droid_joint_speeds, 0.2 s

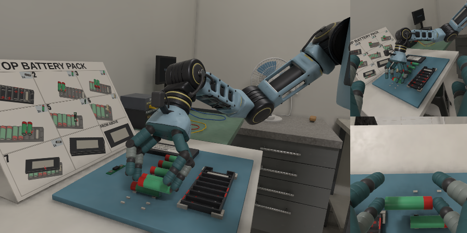R joints 44 7 -46 85 -130 74 -111, 529 95 77, 22 60 -77, 94 -33 1, 56, tips 19 -36 131, 19 36 131, -19 39 131, -19 -39 131. L joints 46 127 -74 119 16 77 135, 312 329 289, 34 -94 -7, -91 -32 -26, 112, tips 19 66 131, 19 -66 131, -19 -66 131, -19 66 131. Torso joints 705. Base. Camera 474 488 276, 5 -97 -22, -100 -6 4

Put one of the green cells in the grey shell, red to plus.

[-0.32, 0.18, -0.16, 0.73, -0.23, 0.24, 0.41, 0.50, 0.000, 0.000, 0.000, 0.000, 0.000, 0.000, 0.000, -0.005, 0.000, 0.000, 0.007, 0.000, 0.00, -0.02, -0.01, -0.01, -0.01, -0.01, -0.01, 0.00, 0.000, 0.000, 0.000, 0.000, 0.000, 0.000, 0.000, 0.000, 0.000, 0.000, 0.000, 0.000, 0.006, 0.000, 0.000, 0.00]
